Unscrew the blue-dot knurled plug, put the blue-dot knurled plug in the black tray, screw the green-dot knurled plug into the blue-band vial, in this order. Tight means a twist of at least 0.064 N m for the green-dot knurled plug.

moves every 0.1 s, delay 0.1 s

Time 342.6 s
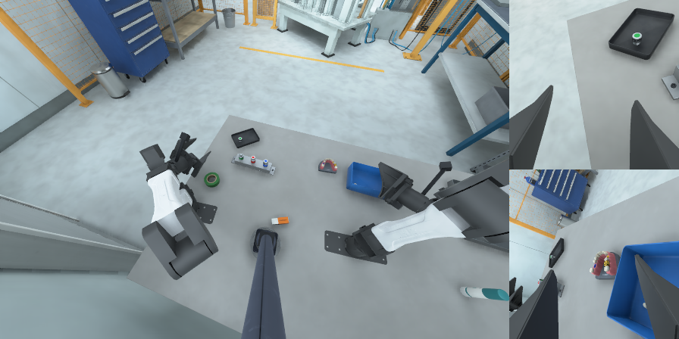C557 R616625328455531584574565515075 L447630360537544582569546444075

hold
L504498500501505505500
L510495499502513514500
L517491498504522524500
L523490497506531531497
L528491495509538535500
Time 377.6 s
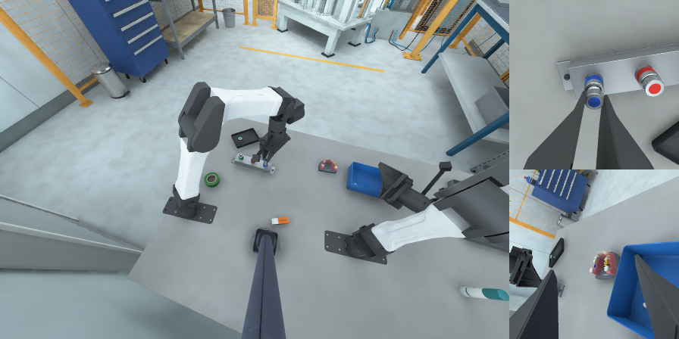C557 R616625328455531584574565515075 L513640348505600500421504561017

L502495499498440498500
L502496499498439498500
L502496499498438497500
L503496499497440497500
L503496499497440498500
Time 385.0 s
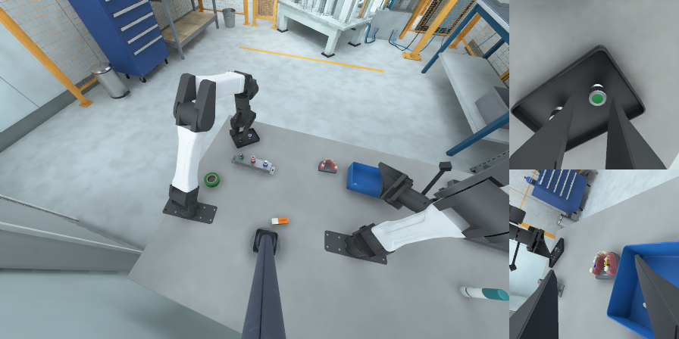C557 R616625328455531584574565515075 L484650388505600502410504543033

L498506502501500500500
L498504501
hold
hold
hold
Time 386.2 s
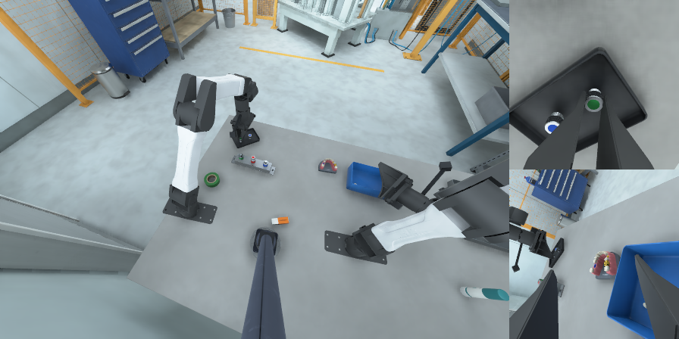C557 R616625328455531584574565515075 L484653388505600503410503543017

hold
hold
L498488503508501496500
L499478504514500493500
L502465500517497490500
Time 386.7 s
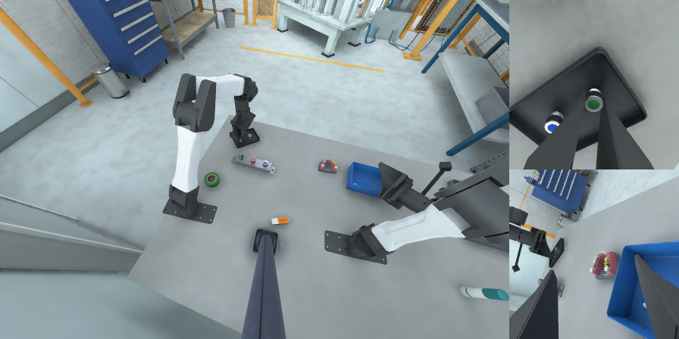C557 R616625328455531584574565515075 L484652389507600505410504544017

L507458496516492488500
L514459486511480485500
L521466476504467480500
L526476469497460477500
L527484467492457476500
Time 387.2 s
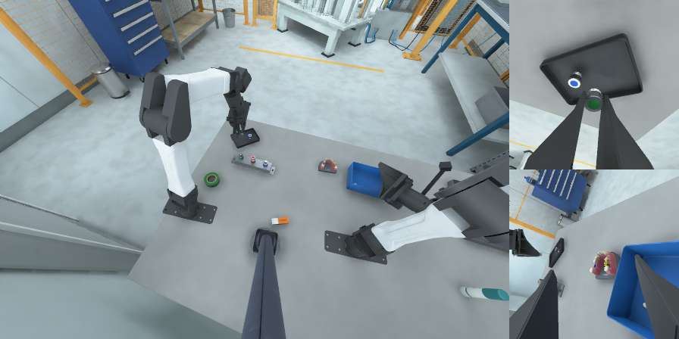C557 R616625328455531584574565515075 L488635384521593529403516519017

L527489467488456477500
L527490466485455479500
L526493465482456483500
L525496464481458487500
L525500465481464494500
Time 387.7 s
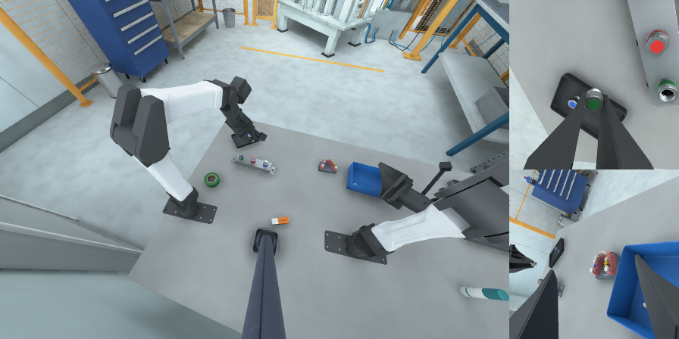C557 R616625328455531584574565515075 L500631367530591528429541443017

L524502468482474500500
L520504471485485506500
L517505475487493511500
L513507480489498514500
L510510484490500514500
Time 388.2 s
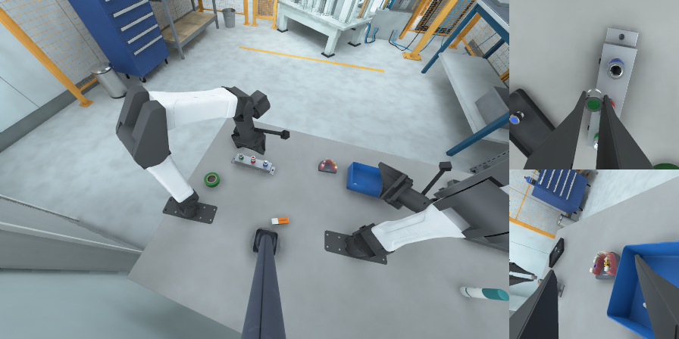C557 R616625328455531584574565515075 L511632352520597511458519411017

L506513490494500510500
L503515496
L500511499
L499508499499500502500
hold
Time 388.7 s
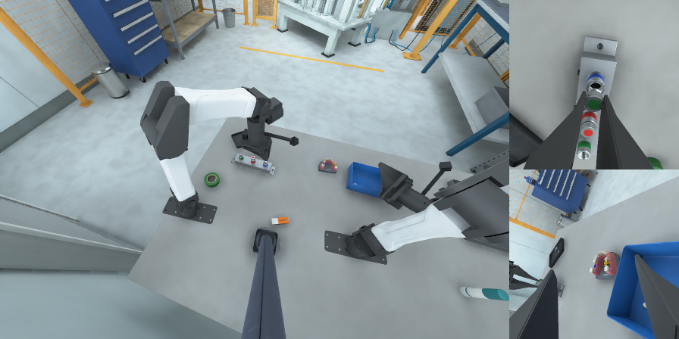C557 R616625328455531584574565515075 L514637348508600502457506410017

hold
L500501500502500500500
L500501500503501499500
L499505499502501499500
L499507499501500500500
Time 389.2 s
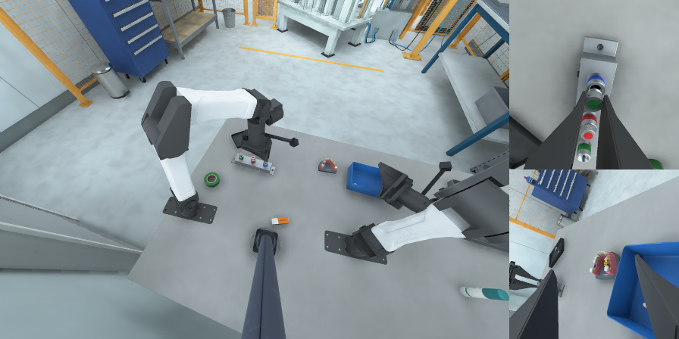C557 R616625328455531584574565515075 L514638348507600502457506410017

L500506500501500500500
L500506500
L500507500
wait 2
L500504501500509501500
L500503502500521501500
L501502501502538501500
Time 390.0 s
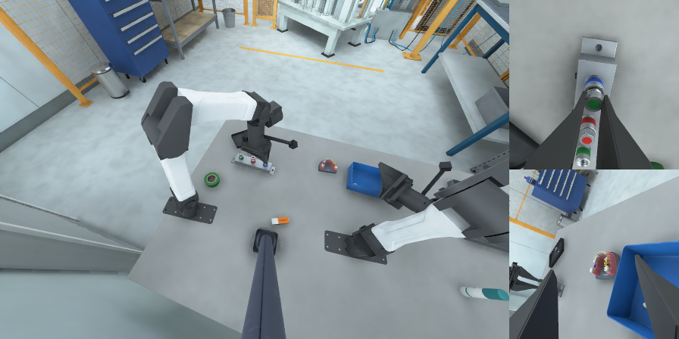C557 R616625328455531584574565515075 L514640348508600502454505411017

L501502501503551501500
L502501501503558501500
L502501501504560501500
L501501503504560500500
L502500503504560500500
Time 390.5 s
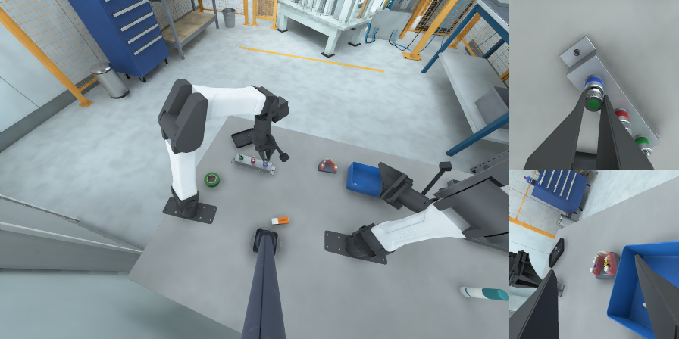C557 R616625328455531584574565515075 L513640347507600501403507476017

L502500503504559500500
L503499503504559500500
L503499503505559500500
L504499503505559500500
L504499502504560500500
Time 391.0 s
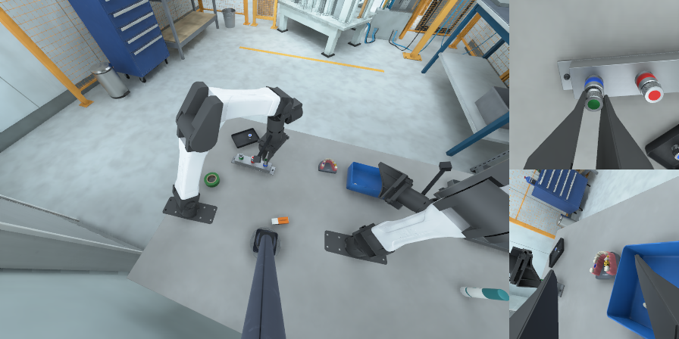C557 R616625328455531584574565515075 L513641348507600500430505571017

L504498502504560500500
L504498502505561499500
L503498501505561499500
L503498501504560498500
L503499500504560498500
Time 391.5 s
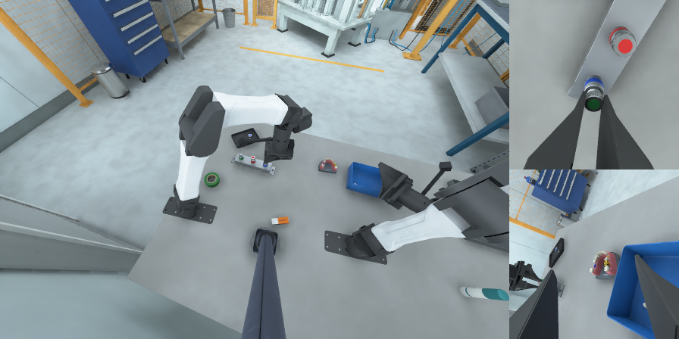C557 R616625328455531584574565515075 L514641348506600499525499597017

L502498500505560498500
L502498500505560498500
L502498500504560498500
L501498500504556498500
L502498498503537498500
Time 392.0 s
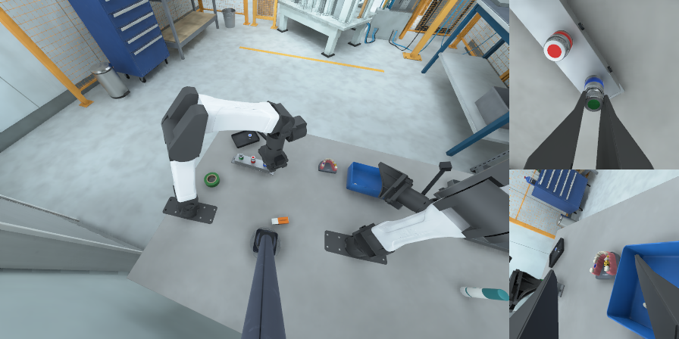C557 R616625328455531584574565515075 L515641348506600499596495528017

hold
L501498499501504499500
hold
hold
L501498500500501499512
hold
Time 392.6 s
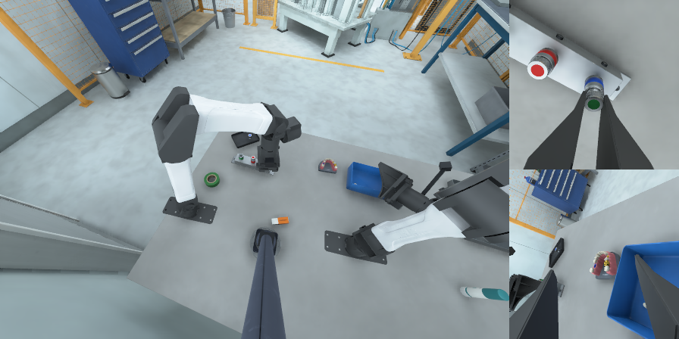C557 R616625328455531584574565515075 L515640348506600499600494496017

hold
L501498500
L501498500500497499500
L501499500499477499500
L501499502497454499500
L503499501496442499500
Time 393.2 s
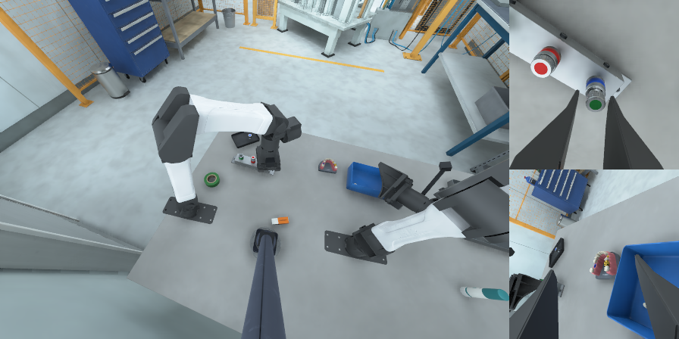C557 R616625328455531584574565515075 L514640348506600500599494509029

L503500500496439500500
L501501499495438501500
L500502498495438501500
L498501500495436501500
L498501501495435501500
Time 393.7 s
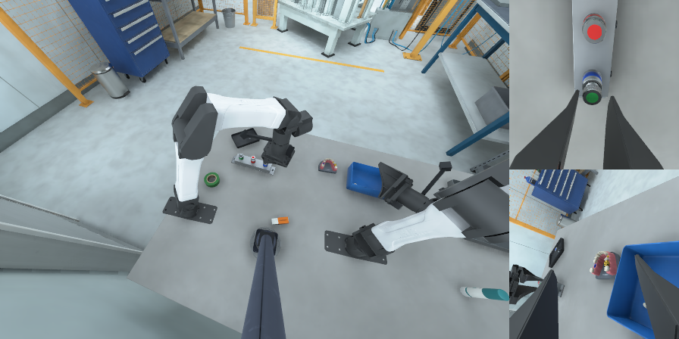C557 R616625328455531584574565515075 L515640348508600500543496590029

L498500501495437500500
L499500500495437500500
L499500500495437501500
L500500500495437501500
L500500500495437500500
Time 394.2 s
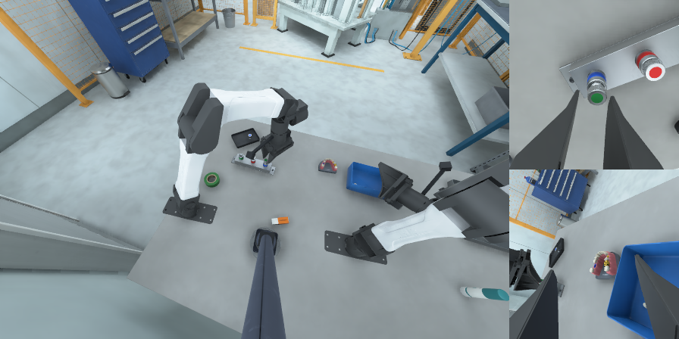C557 R616625328455531584574565515075 L514640348508600501438504579029

L498500499495436500500
L497499498495436500500
L499496499496436498500
L501494501497436497500
L501494501498438497500
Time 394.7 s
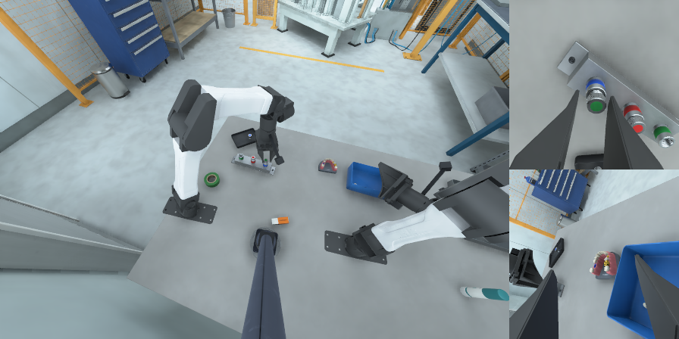C557 R616625328455531584574565515075 L514641348505600500402505481029

L501496501498445498500
L500497501497453498500
L500498502498467498500
L500497501500481498484
L501497500501491498500
